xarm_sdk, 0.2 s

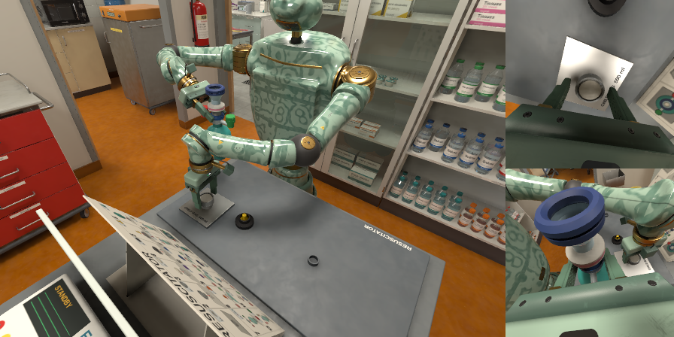R 409 -78 263, -3 86 -50, 100 4 0, 45. L 559 9 58, 0 0 -100, 99 16 0, 69. Base. Camera 925 489 625, -62 -49 -61, -63 77 2
right.set_servo_cartesian([408.5, -78.1, 263.4, 179.9, -59.7, 92.2])
right.set_gripper_position(351)
left.set_servo_cartesian([558.9, 9.1, 57.7, 179.9, -0.1, 99.5])
left.set_gripper_position(531)
base.move(0.0, 0.0, 0.0)

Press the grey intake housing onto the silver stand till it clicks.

right.set_servo_cartesian([408.5, -78.2, 263.9, 179.9, -59.8, 92.2])
right.set_gripper_position(301)
left.set_servo_cartesian([559.0, 9.0, 56.6, 179.9, -0.1, 99.5])
base.move(0.0, 0.1, 0.0)
